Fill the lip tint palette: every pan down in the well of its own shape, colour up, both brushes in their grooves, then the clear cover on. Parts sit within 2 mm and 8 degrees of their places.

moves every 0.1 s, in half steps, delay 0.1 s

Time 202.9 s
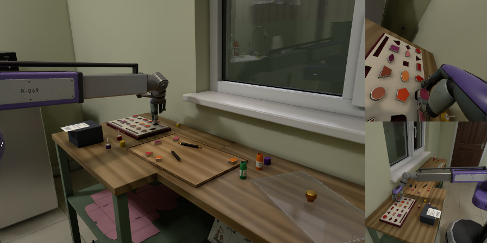C517 R465598572499600503482497598025t515526622i524564623m506566623r492531575l482532568e459546524

R495504497503478499500l501500500
R496506498503480499500t500501500l501500500
R499508497t500499500i500501500m500501500r500500501l499500500
R499506497r500500501l500500501
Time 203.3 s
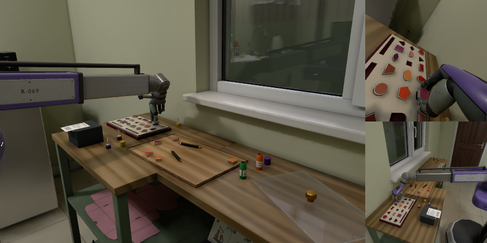C517 R465599572500600504472496596025t515526622i524564623m506566623r492531575l482532568e461547524

R499506497t500499500i500502500m500502500r500501500
Rt500498500i500502500m500502500r500500499
Rt500496500i500506500m500504500r500500501l500500501
Rr500500501
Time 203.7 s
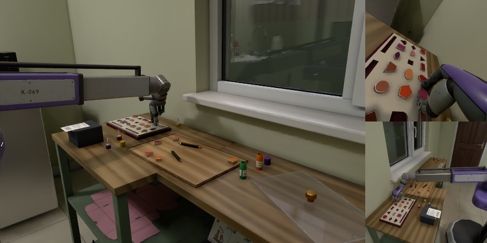C517 R465600572500600505471496596028t515524622i524566623m506568623r492531576l482532568e461548524

Rt500496500
Rm500501500
hold
Rt500498501
Rt500498501
hold
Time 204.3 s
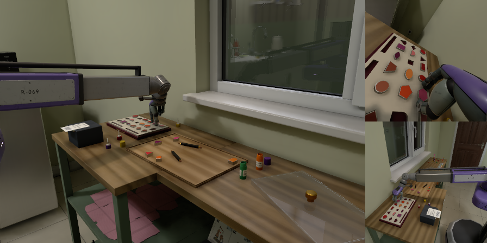C517 R465600572500600504471496596035t515521622i524571623m506572623r492531577l482532569e461548524

hold
R500484496
R502470492t500500501i500497500m500498500r500500501l501501502
R513460475500502500500t500505500m500497500
R523460456500504500500t500506500
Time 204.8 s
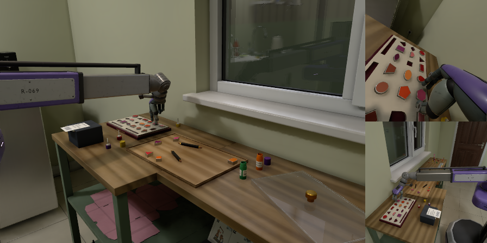C517 R465597571500600504471496596035t515520622i524570623m506571623r492531578l482532570e461546524

R536466431500506500500t500504499i500498499m500498499r500500499l501500500
R544474417500506500500t500503500i499500500m500499500r500500499l500500501
R551480407500506500500
R553486404499506502500t500501500i500501500l500500501
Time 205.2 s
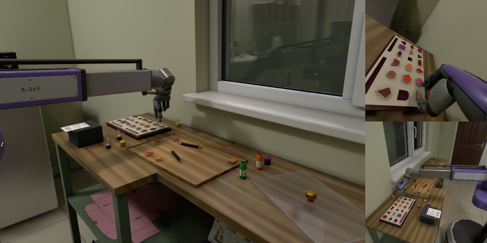C517 R473591558500600505475496597027t515526622i524568623m506568623r492531578l482532570e465541513

R554494402499506502500
R554500402500508500500
R551506403498508499500
R548510408497506501500
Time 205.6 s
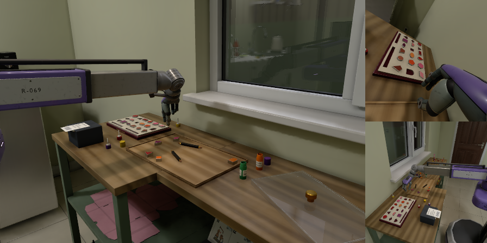C517 R483591539499600505480495598027t515527622i524569623m506568623r492531578l482532571e473540496

R543516423497504501500
R534520439498504499500
R521524459
R510524476500502500500
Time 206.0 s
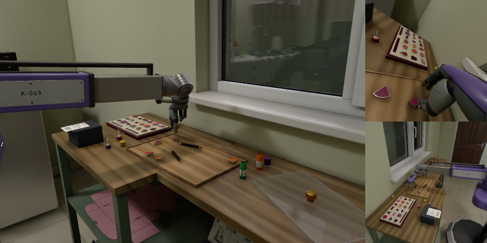C517 R491594525500600504483496598027t515527622i524569623m506568623r492531578l482532571e479542483

R504516488
hold
hold
hold
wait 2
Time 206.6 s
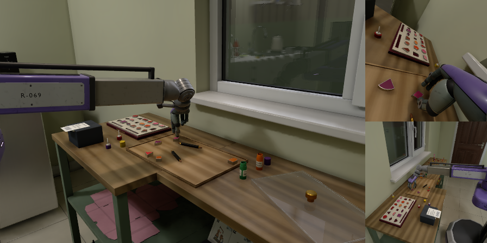C517 R492597523499600504483496599027t515527622i524569623m506568623r492531578l482532571e480545480

hold
R499506497
R499516497
R499522497
R499522497t500502500i500499500m500498500
R499516497t500505500i500496500m500494500
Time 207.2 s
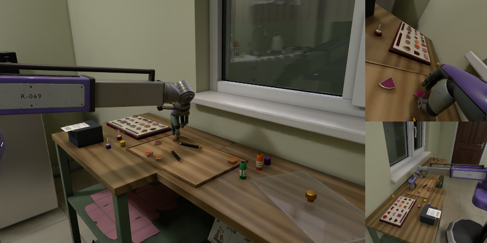C517 R492600523499600504484496599027t515527622i524569623m506568623r492531578l482532571e480548480

R499508497
Rt500505500i500496500m500494500
Rt500504500i500496500m500494500
Rt500499500i500496500m500499500
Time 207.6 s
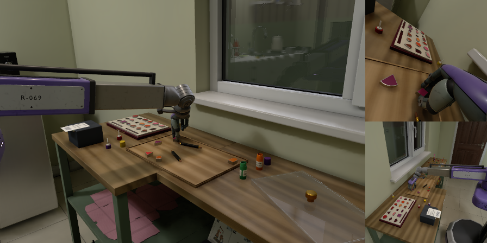C517 R492603523499600504483496599018t515531622i524565623m506563623r492531578l482532571e480550480

Rt500502499i500499500m500498499
Rt500504499m500497499r500500498l501500499
Ri500501500m500497499r500499497l501500498
Rr500499497l501500498
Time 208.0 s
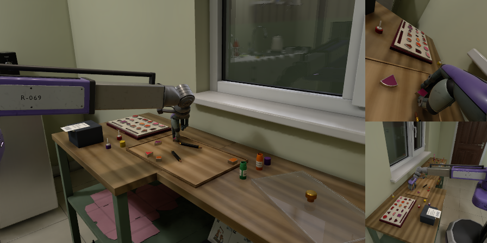C517 R492603523499600504483496599017t515530622i524563623m506562624r492531578l482532570e480550480

Rm500498499r500499497
hold
R500492500
R500482500
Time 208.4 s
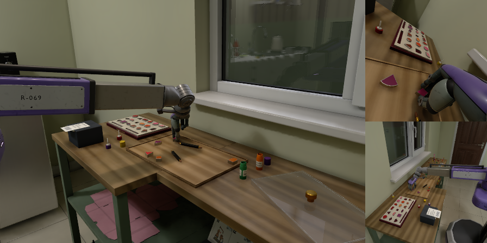C517 R492603523499600504483496599017t515531622i524564623m507562624r492530575l482532568e480550480

R493468505500504500500
R482458518500512500500
R466458534500522500500
R452464552500532500500
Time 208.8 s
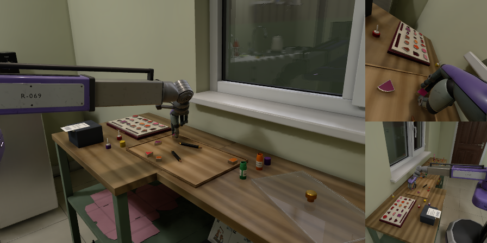C517 R491598525499600504487496599017t515531622i524564623m507562624r492530575l482532568e478546481

R442472562500540500500
R439480565501542498500
R439484565501542498500
R441488566503542499500
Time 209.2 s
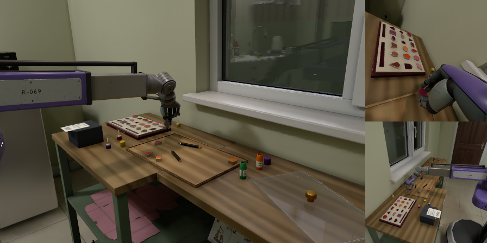C517 R481593536500600503511497599017t515531622i524564623m507562624r492530575l482532568e463541490

R440488568502542501500
R440490568500542500500
R438492567501542498500
R439494565501542498500
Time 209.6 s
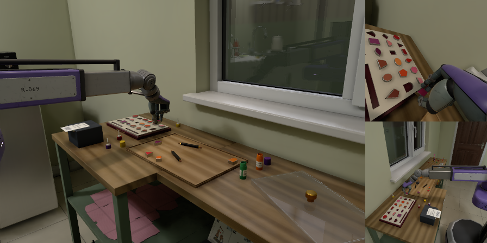C517 R469591550501600503539497592017t515531622i524564623m507562624r492530575l482532568e446539502

R438494567503542499500
R441494566500542500500
R440496568500542500500
R440498568500542500500
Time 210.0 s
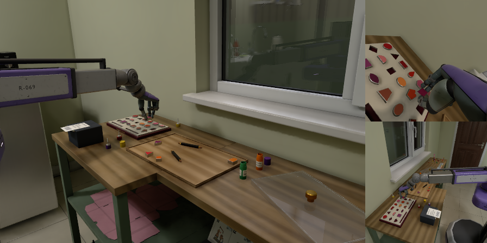C517 R457590563502600503563497578017t515531622i524564623m507562624r492530575l482532568e429539516

R440500568501544498500
R441500566501542498500
R440502568500542500500
R440504568502542501500
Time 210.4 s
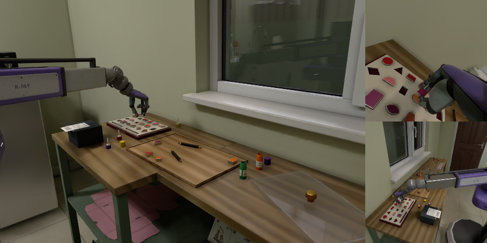C517 R446590576504600502582496557017t515531622i524564623m507562624r492530575l482532568e414539533

R440506568502542501500
R441508566500542500500
R444512563500540500500
R449516559500536500500
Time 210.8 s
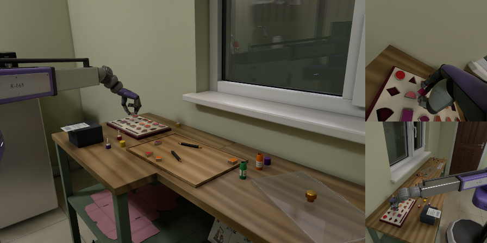C517 R434592590503600501595496532017t515531622i524564623m507562624r492530575l482532568e401541552

R461520545500528500500
R475522525500518500500
R491520509
R497510501
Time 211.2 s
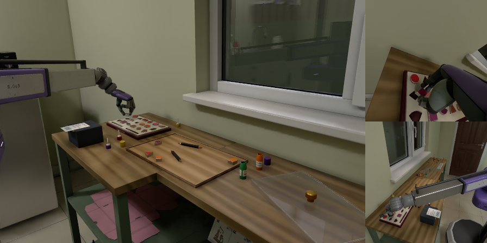C517 R426596599504600500599496512017t515531622i524564623m507562624r492530575l482532568e393544567

R498502499
hold
hold
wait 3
R500500500502490501500
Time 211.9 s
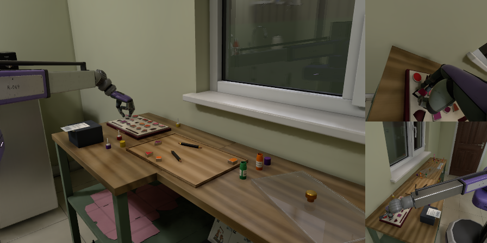C517 R426598599504600500599496511017t515531622i524564623m507562624r492530575l482532568e392546567

R500504504502480501500t500502499l500500499
R501508503502482501500t500501500m500499500r500500499l500500499
R500508500t500499500m500501500r500500501l500500501
R499508497i500501500r500500501l500500501
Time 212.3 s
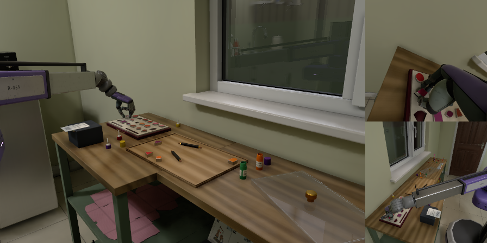C517 R426599600503600501598497521018t515530623i524564623m507562624r492530575l482532567e393547565

R499504497t500499500i500502500m500501500
Rt500499500m500501500
R501500498t500496500i500504500m500503500
Rt500495500m500504500
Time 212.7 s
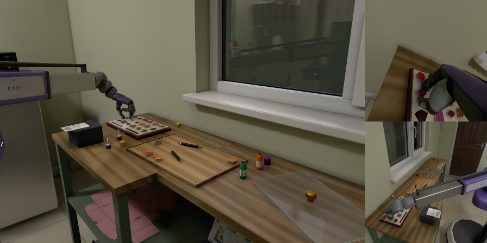C517 R426600600503600502598497521020t515530622i524566623m507564624r492530576l482532568e393548565

Rt500494500
hold
Rt500495500
hold
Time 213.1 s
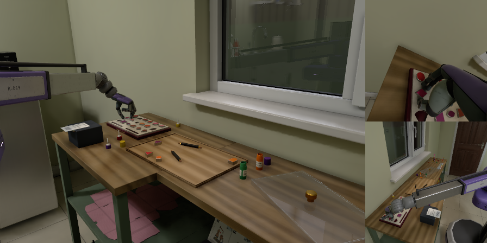C517 R426600600503600502598497521028t515525622i524569623m507567624r492530576l482532568e393548565

hold
Rt500498501
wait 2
R498490499t500499501
R498478499
R499466497t500501500m500501499
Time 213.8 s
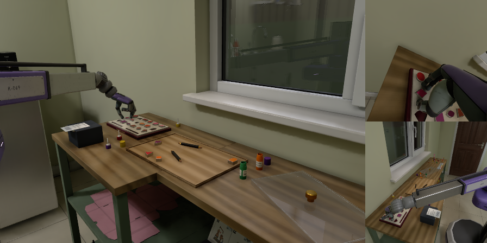C517 R426599600503600502598497521030t515523623i524569623m507568624r492530576l482532568e393548565

R501462498t500504499i500499500r500501501l500501502
R501474498m500500499
Rr499501502
Rl501500501
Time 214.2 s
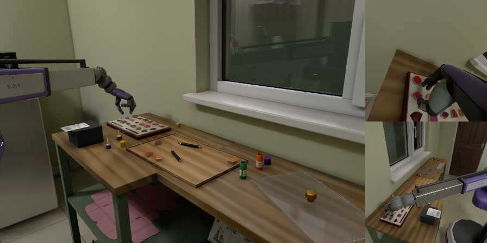C517 R426594600503600502598497521027t515526622i524568623m507568623r492531577l481532569e393543565

Ri500499500l501500501
hold
Ri500502500m500499500
Rt499492502i498511500m499492497
Rt499479502i497524499m498482488
Rt500472501i494530496m499475477
Rt501473499i495525495m500480472
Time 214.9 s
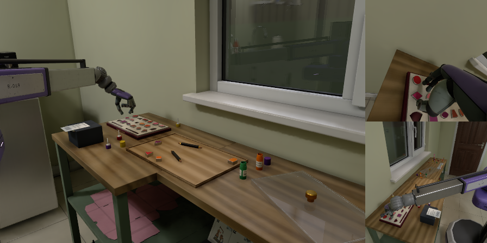C517 R426594600503600502598497521035t515519624i523579623m505559619r491532578l482532570e393542565

Rt501481498i495514496m501487480
Rt500490498m501494489
Rm501497493
Ri499500500
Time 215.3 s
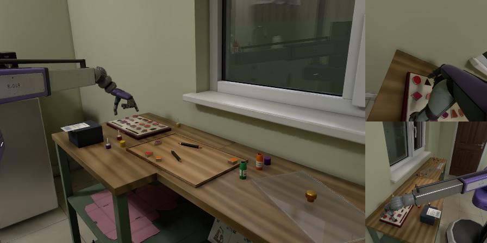C517 R426594600503600502598497521064t516492622i516603619m506538592r491532578l482532570e393542565

R502494492t500503500i500497501
R509488482500502500500t500506500i500494502
R518484466500506500500t500509500i500491503
R527486453500508500500t499510500i499491502
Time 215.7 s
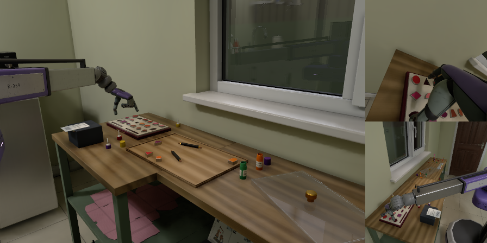C517 R426593599503600502598497520060t515494622i516601619m506537587r491532578l482532570e394542564

R534488439500510500500t499511500i499491502
R541490427500510500500t500511500i500491502
R545490415500512500500t500510500i500492501
R551492407500514500500t500508500i500491501
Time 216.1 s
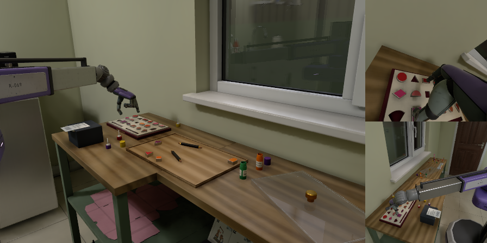C517 R432591588503600502599497514042t515506622i515589622m506537587r491532578l482532570e398540555

R552494405498516499500t500506500i500490500
R552496405498516499500t500505500i500489500
R550498404498514499500t500504500i500491500
R552498405500514500500t500505500i499496500
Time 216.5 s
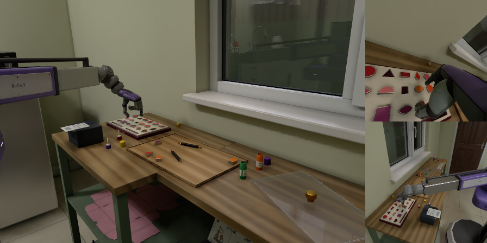C517 R442590570503600501600497505027t515515622i515577623m506537587r491532578l482532570e406539541

R552498405499514502500t500506500i499497500
R552500405497516501500t500499500i500497500m500500499r500500499
R553500404498516499500t501499499i501495499m500499497r500499496l501500498
R552502405498516499500t500501500i501500500m499500500r500500499l500500501
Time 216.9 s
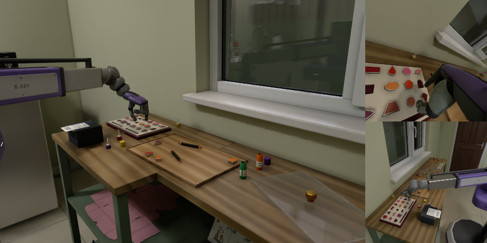C517 R453591552503600501600497495019t515520622i515572623m506537587r491532578l482532570e414539526

R552502405498514499500t500502500i500501500m500500501l500500501
R552506405498514499500t500504500i500499500m500499499r500499499l501500500
R550506409500514500500t500501500i499501500m500500501r500500501l501501501
R548510412500514500500t500502500i500501500
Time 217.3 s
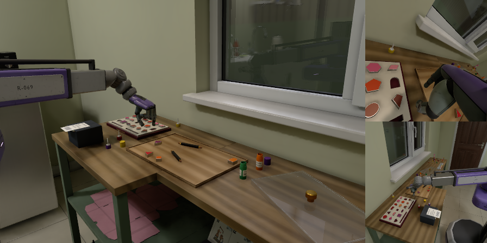C517 R463591534503600500599497485017t515521622i515570623m506536586r491531577l481532570e422540512

R544510421498512499500t500504499i500499500m500500499r500500498l501500499
R535514433498510499500t500501500i500501500m500501500r500500499l500500501
R526514450498508499500t500503499i500498500m500499498r500499497l501500499
R518518466500506500500t500499500i500502500m500500501r500500501l500500501
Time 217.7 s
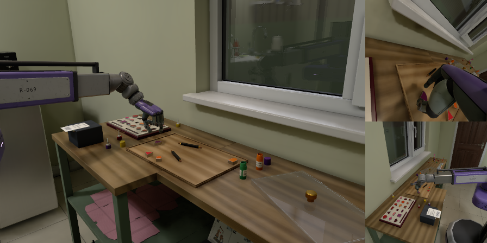C517 R471594519503600500597497477014t515524622i515570623m506536586r491531577l482532569e428542501

R509516482
Rt500499501
hold
hold
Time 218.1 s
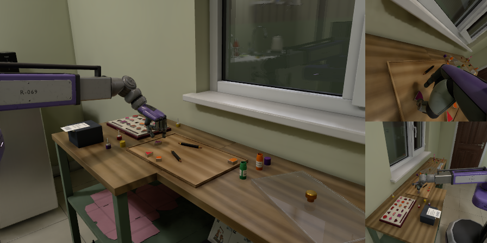C517 R474597514503600499597497475015t515523622i515571623m506536587r491531578l481532570e431544497

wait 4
R499508502
R498516504
R498522504
R498520499t500503500i500501500
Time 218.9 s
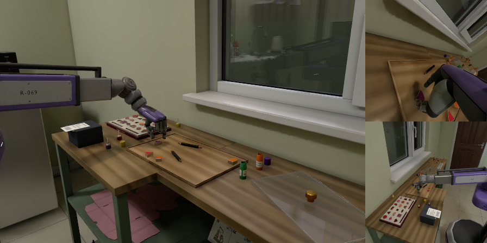C517 R474599515503600499597497475015t515523622i515571623m506536587r491531578l482532570e430546498

R499516497t500506500i500498500
R499510497
R501504498t500505500
Rt500505500i500498500
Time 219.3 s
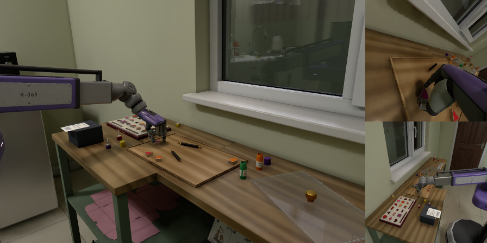C517 R474602515503600499597497475010t515528622i516570623m506536587r491531578l482532570e430549498

Rt500505500
Rt500501499i500501500
Rt500503499i500498500m500499497r500499497l501500499
Rt500504498i500495499m500498496r500499496l501500497
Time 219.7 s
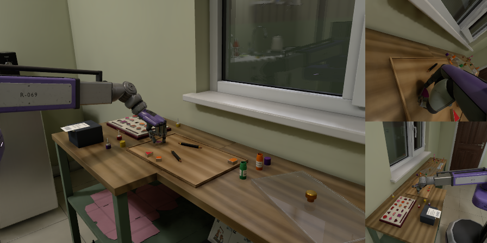C517 R474603515503600499597497475007t515531623i515570623m506536587r491531578l482532570e430549498

Rm500498496r500499496
Rm500499496r500499496l501500497
Ri500497500r500499496
R499492497
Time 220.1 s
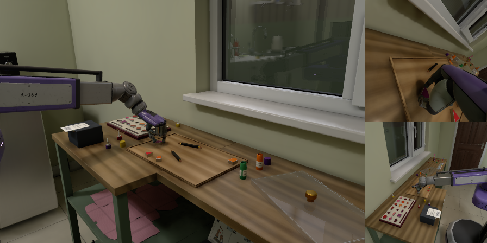C517 R474603515503600499597497475006t515531622i515569623m506535582r491530574l482532567e430549498

R499482497l501500499
R495470504500496500500
R486462518500490500500
R473460533500480500500
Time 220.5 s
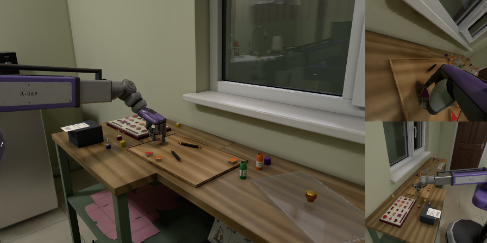C517 R474600515503600499597497475006t515531622i515570623m506534581r492530572l482531565e430547498

R461466549500470500500
R453474559500462500500
R451480563500460500500
R452484565500458500500
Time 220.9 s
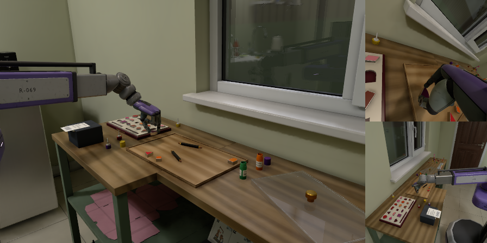C517 R467594524503600499600497493006t515531622i515570623m506534581r492530572l482531565e424541501

R452488565502458501500
R451490563502460501500
R451492563502460501500
R451494563502460501500
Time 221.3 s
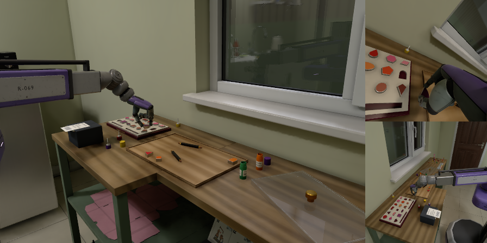C517 R457591537503600500598497521006t515531622i515570623m506534581r492530572l482531565e418539505

R451494563502460501500
R451494563502460501500
R453496563502458501500
R452496565502458501500t500503500i501496500m500500499
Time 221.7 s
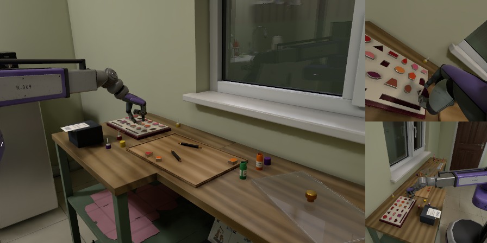C517 R448590550503600500589497546006t515531622i515570623m506534581r492530572l482531565e413539510

R453498563502460501500
R451498563502460501500
R451500563502460501500
R452500565502458501500
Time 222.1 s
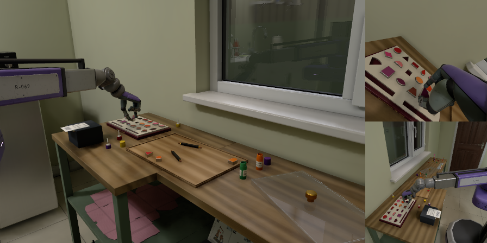C517 R439590563503600501573497568006t515531622i516569623m506534580r492530572l482531565e410539517

R452500565502460501500
R452502565502460501500
R451504563502460501500
R453506563502458501500
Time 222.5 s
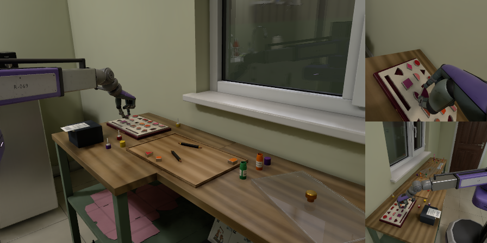C517 R429591575502600502552497585006t515531622i516569623m506534580r492530572l482531565e408539525

R452508565501458503500
R455512560501462503500
R458516555502466501500
R468520540502474501500
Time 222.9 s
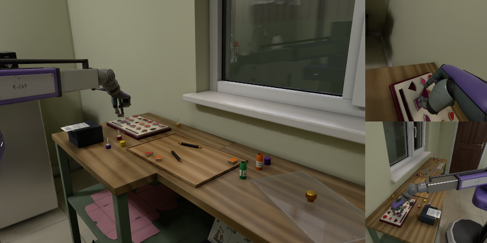C517 R420593588501600502527497596006t515531622i516569623m506534580r492530572l482531565e407541535

R481522524502482501500
R493520510
hold
hold
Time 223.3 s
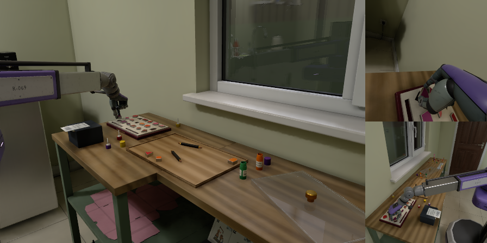C517 R415597594501600503514497599006t515531622i516569623m506534580r492530572l482531565e407545540

hold
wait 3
R499502493
R501506489499500497500t501503499i500498500
R500510491t500501500i500499500
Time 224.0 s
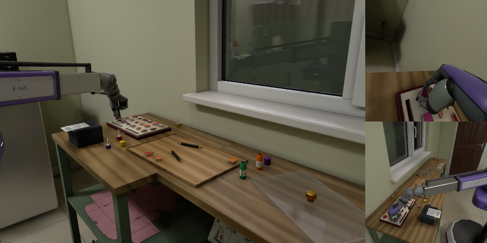C517 R415598594501600503514497599006t515531622i516569623m506534580r492530572l482531565e407545540

R500510496t500499500i500501500r500501500l500500501
R499508497r500500501l500500501
R501506498t500499500i500501500r500499500l501500500
Rt500499500i500501500r500500499l500500499
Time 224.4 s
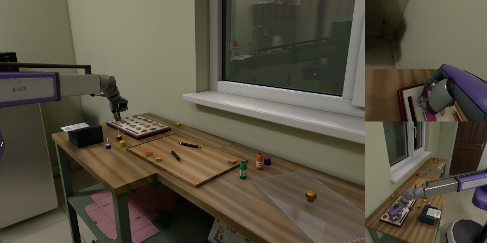C517 R415600593502600503514497599008t515529623i516570623m506534580r492530573l482531565e407547539

Rt500497500i500503500r500500499
Rt500495500i500503500
Ri500502500
Rt500494500
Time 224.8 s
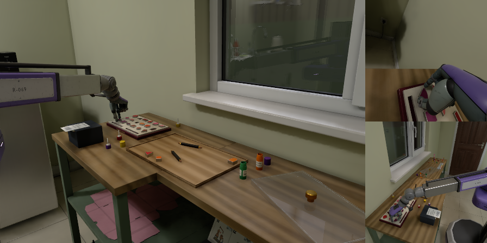C517 R415600593502600503514497599010t515529622i516572623m506534580r492530572l482531564e407547540

Rl500500501
hold
Rt500497501
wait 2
R499490497
R499480497
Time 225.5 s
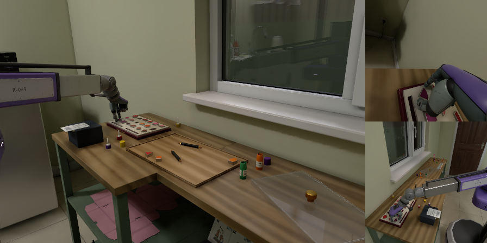C517 R415600593502600503514497599014t515525622i516573623m506534580r492530572l482531565e407547540

R499466497i500499500m500500502r500500501l500500501
R501462498t500501500m500501503r500501503l500501502
R501472498i499498500m500501505l501501502
Rt500502499m500501504r500501504l501501505
